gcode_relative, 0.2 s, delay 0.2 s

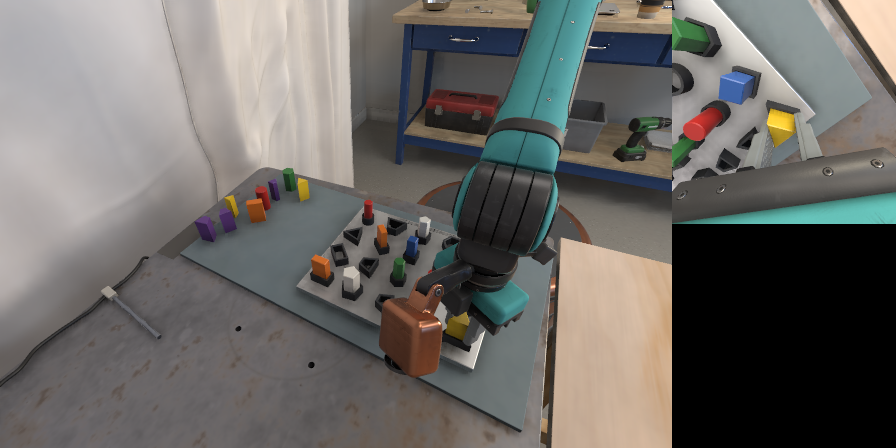R 704 93 793, 0 0 -100, 40 92 0, 27. Camera 1021 135 1244, -58 -49 -65, -61 79 -6

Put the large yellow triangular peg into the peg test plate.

G91 G1 X0.0 Y0.0 Z0.0 A0.0 B0.0 C0.0 S42.4
